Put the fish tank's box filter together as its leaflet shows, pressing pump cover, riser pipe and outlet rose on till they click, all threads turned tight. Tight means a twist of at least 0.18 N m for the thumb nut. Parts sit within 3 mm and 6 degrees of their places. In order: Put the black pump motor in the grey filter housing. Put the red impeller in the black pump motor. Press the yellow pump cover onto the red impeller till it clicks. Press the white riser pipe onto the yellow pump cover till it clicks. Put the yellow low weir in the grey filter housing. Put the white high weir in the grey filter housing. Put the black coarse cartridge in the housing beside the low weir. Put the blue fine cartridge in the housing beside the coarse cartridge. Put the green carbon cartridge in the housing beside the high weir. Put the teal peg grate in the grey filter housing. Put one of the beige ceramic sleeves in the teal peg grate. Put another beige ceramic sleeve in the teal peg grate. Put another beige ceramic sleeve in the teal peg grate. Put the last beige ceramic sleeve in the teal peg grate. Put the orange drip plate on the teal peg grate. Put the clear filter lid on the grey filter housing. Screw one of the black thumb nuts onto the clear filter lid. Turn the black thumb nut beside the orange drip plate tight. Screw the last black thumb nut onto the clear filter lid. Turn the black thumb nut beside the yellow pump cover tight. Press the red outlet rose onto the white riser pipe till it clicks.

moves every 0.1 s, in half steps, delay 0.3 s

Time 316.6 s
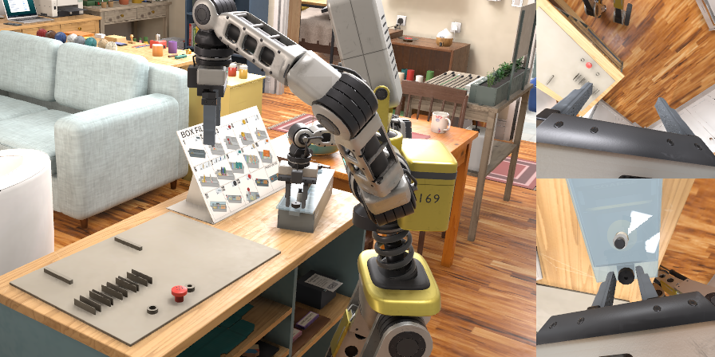C521 R530698719500600500600500497035e601641734 L479594555500600500500500400110e535569519

R500500500500392500500e498480506
R500500500500392500500e498486504
R500500500500392500500
R500500500502390500500e500486504
R500500500502390500500
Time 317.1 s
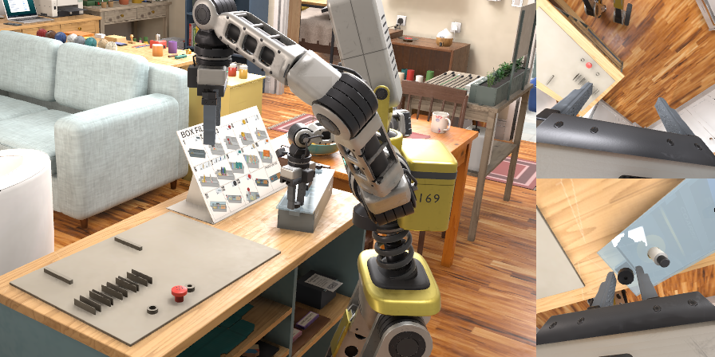C521 R530698719500600500554500584035e600636736 L479594555500600500500500400110e535568519

R500500500500392500500e498486504
R500500500500392500500
R500500500500390500500e498484504
R500500500500390500500
R500500500500392500500e498490502
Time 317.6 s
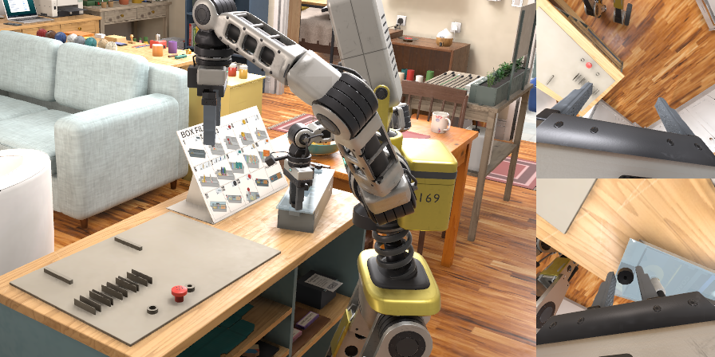C521 R530698719500600500456500590035e599632737 L479594555500600500500500400110e535569519

R500500500500392500500
R500500500500392500500e498492502
R500500500502390500500
R500500500502390500500e496492502
R500500500500392500500
